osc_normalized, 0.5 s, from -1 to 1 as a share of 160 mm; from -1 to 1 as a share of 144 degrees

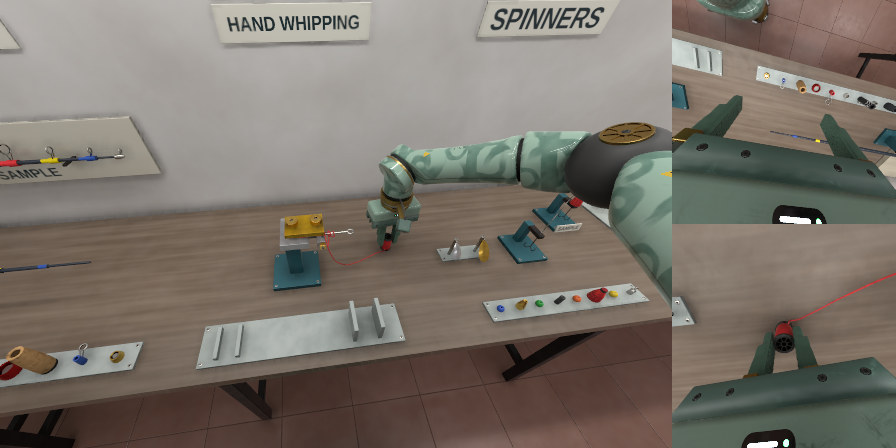R 583 -201 38, 0 0 -100, -10 99 0, 26. L 374 431 283, 0 0 -100, 0 100 0, 110. Base. Head -8 45. Camera 177 -11 523, 70 -10 -71, -14 -99 0

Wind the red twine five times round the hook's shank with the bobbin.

[0.003, -0.001, -0.032, 0.000, 0.002, 0.001, 0.09, 0.000, 0.000, 0.000, 0.000, 0.000, 0.000, -1.00, 0.000, 0.000, 0.000, 0.000, 0.000]
